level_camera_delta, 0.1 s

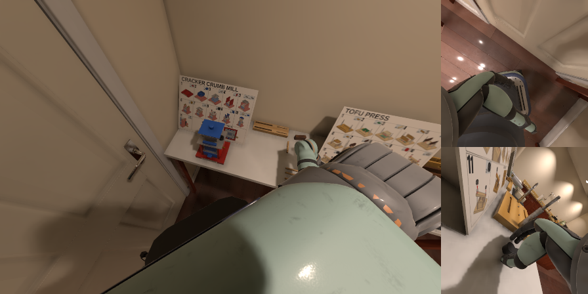R 491 695 282, 19 98 -12, 82 -22 -52, 35, tips 13 15 104, 18 61 105, 3 64 105. L -262 945 -18, 34 51 79, 25 -86 44, 81, tips 13 10 103, 18 -89 104, 3 -90 105. Base. Head -29 57. Camera 1563, 0 84 54, 100 0 0

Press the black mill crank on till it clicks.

R500493501499497503505t501494501i499500500m500498500 L500500501500500500500t500500500 B500500500
